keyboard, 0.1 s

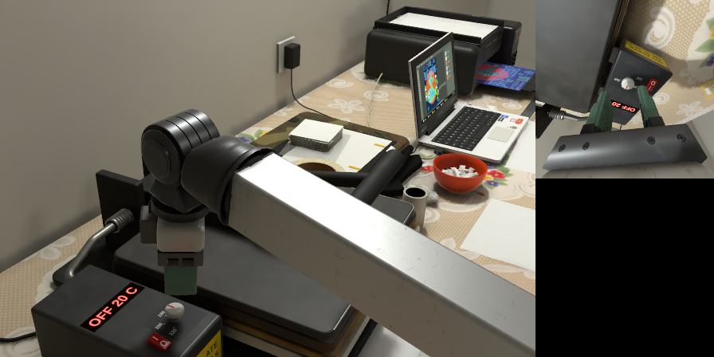R -109 484 630, -8 99 7, 10 8 -99, 40. Camera 657, 0 48 88, 100 0 0

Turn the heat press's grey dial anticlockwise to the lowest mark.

> a2 f8 s1
